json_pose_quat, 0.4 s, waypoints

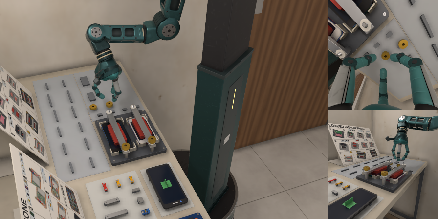R 218 271 63, -1 1 -100, 97 -24 -1, 39, tips 0 -27 153, 24 14 153, -25 14 152. Base. Camera -661 1200 1030, 43 -64 -63, -82 -58 3
{"arm": {"position": [0.218, 0.271, 0.063], "rotation": [0.007, -0.788, -0.616, 0.001], "gripper": 0.039, "thumb": [0.000, -0.027, 0.153], "index": [0.024, 0.014, 0.153], "middle": [-0.025, 0.014, 0.152]}, "base": [0.000, 0.000, 0.000]}

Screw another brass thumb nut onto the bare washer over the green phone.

{"arm": {"position": [0.228, 0.267, 0.014], "rotation": [0.000, -0.782, -0.623, 0.000]}}
